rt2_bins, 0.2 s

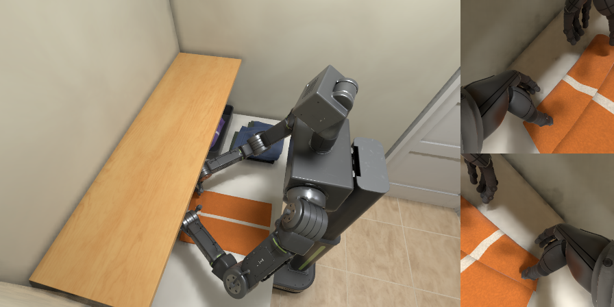R 544 9 46, -14 6 -99, 98 16 -13, 57, tips 12 3 106, 18 73 105, 4 72 105, -10 71 102, -22 67 93. L 529 164 45, -13 -6 -99, -98 17 12, 55, tips 13 -3 106, 17 -69 105, 3 -73 105, -11 -72 102, -22 -67 93. Base. Camera 197 485 1134, 16 -57 -81, -97 -24 -3

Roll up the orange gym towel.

0 129 128 119 128 128 128 120 128 132 128 128 123 128 128 123 128 128 125 128 128 128 128 128 128 119 128 128 128 122 128 124 128 128 131 128 128 133 128 128 133 128 128 129 128 128 128 128
